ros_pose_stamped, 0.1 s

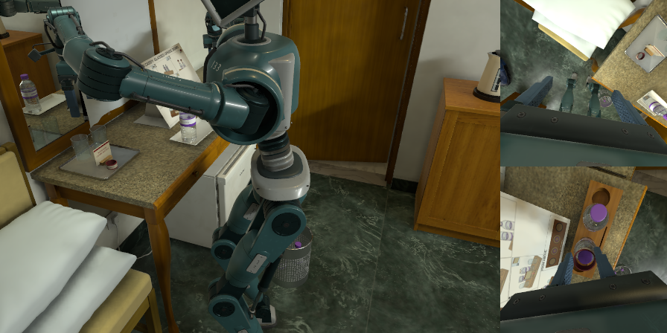R 183 -858 986, 2 -25 -97, -99 -13 2, 39. L 473 81 1158, 0 0 -100, 0 -100 0, 110. Base. Camera 52 1092 1580, -1 -85 -53, -100 2 0
right_pose: {position: {x: 0.1826, y: -0.8581, z: 0.9864}, orientation: {x: 0.748, y: -0.652, z: 0.090, w: 0.090}}
right_gripper: {position: 0.0389}
left_pose: {position: {x: 0.4735, y: 0.0813, z: 1.1581}, orientation: {x: 1.000, y: 0.000, z: 0.000, w: 0.000}}
left_gripper: {position: 0.1100}
base: {forward: 0.0000, left: 0.0000, turn_left: 0.000}

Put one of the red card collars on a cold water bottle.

right_pose: {position: {x: 0.1828, y: -0.8567, z: 0.9711}, orientation: {x: 0.748, y: -0.652, z: 0.090, w: 0.089}}
right_gripper: {position: 0.0343}
left_pose: {position: {x: 0.4738, y: 0.0812, z: 1.1580}, orientation: {x: 1.000, y: 0.000, z: 0.000, w: 0.000}}
base: {forward: 0.0000, left: 0.0001, turn_left: 0.000}
